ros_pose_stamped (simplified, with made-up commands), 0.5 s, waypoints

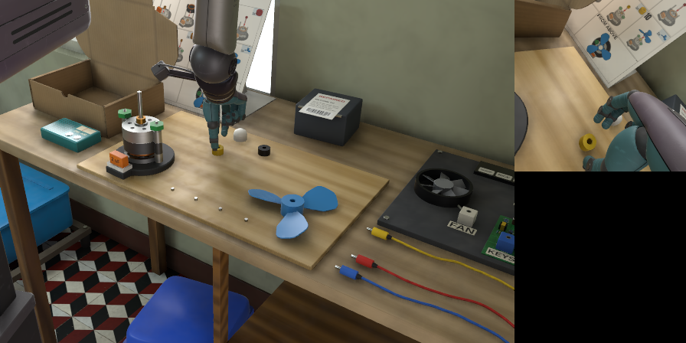R 539 -138 48, 1 0 -100, 100 8 2, 46, tips 15 16 124, 24 78 125, 6 77 125, -10 40 66, -22 39 59. Base. Camera -455 -411 583, 84 16 -51, 20 -98 3
pose: {position: {x: 0.5395, y: -0.1381, z: 0.0484}, orientation: {x: 0.679, y: 0.734, z: 0.006, w: 0.004}}
gripper: {position: 0.0464}
thumb: {thumb_x: 0.0145, thumb_y: 0.0160, thumb_z: 0.1243}
index: {index_x: 0.0240, index_y: 0.0775, index_z: 0.1251}
middle: {middle_x: 0.0063, middle_y: 0.0773, middle_z: 0.1255}
ring: {ring_x: -0.0097, ring_y: 0.0403, ring_z: 0.0659}
little: {little_x: -0.0217, little_y: 0.0394, little_z: 0.0593}
base: {forward: 0.0000, left: 0.0000, turn_left: 0.000}

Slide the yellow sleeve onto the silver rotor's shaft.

pose: {position: {x: 0.5395, y: -0.1372, z: 0.0450}, orientation: {x: 0.679, y: 0.734, z: 0.007, w: 0.006}}
gripper: {position: 0.0462}
thumb: {thumb_x: 0.0146, thumb_y: 0.0161, thumb_z: 0.1243}
index: {index_x: 0.0239, index_y: 0.0776, index_z: 0.1251}
middle: {middle_x: 0.0062, middle_y: 0.0774, middle_z: 0.1254}
ring: {ring_x: -0.0097, ring_y: 0.0404, ring_z: 0.0653}
little: {little_x: -0.0214, little_y: 0.0398, little_z: 0.0590}
base: {forward: 0.0002, left: 0.0001, turn_left: 0.000}
